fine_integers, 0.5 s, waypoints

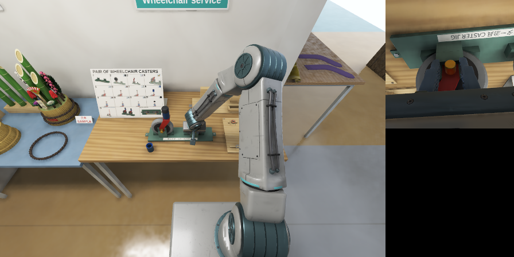R 567 143 72, 41 0 -91, 0 100 0, 30. Base. Head 0 51. Camera 0 150 798, 63 0 -78, 0 -100 0
56654,14265,7206,-68,27238,-4,2995,0,0,0,2,8902

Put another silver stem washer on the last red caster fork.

55133,14101,8088,-55,27226,-1,2995,-9,0,1,0,8902
